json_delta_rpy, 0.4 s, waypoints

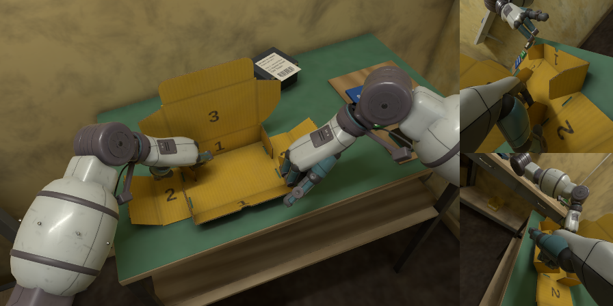R 610 -42 68, 11 2 -99, 6 100 2, 0, tips 84 118 98, 32 62 91, 7 62 94. L 742 225 37, 37 3 -93, -12 99 -1, 29, tips 24 -24 133, 24 -92 135, 8 -54 92. Base. Camera 197 147 710, 64 -5 -77, -20 -97 -10

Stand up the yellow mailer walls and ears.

{"right": {"position": {"x": 6.3, "y": 1.3, "z": -8.7}, "thumb": {"thumb_x": -0.1, "thumb_y": 0.3, "thumb_z": 0.2}, "index": {"index_x": 0.0, "index_y": 0.2, "index_z": -0.1}, "middle": {"middle_x": 0.0, "middle_y": -0.1, "middle_z": 0.0}}, "left": {"position": {"x": 1.0, "y": 0.8, "z": -11.8}, "rotation": {"roll": 0.4, "pitch": 0.7, "yaw": 0.0}, "grip": 0.25, "thumb": {"thumb_x": 0.1, "thumb_y": -0.1, "thumb_z": 0.0}, "index": {"index_x": -0.7, "index_y": 0.0, "index_z": -0.1}, "middle": {"middle_x": -0.2, "middle_y": -0.7, "middle_z": 5.6}}}
